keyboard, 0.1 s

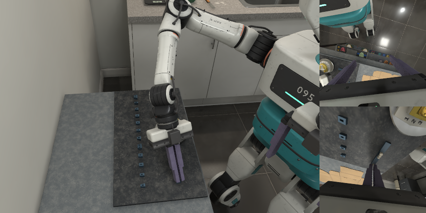R 78 690 399, 22 82 -53, 92 0 39, 5. L 319 491 293, 0 100 0, 51 0 -86, 128. Camera 1584, 2 70 72, 100 -3 0

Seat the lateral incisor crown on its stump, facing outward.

R> x5
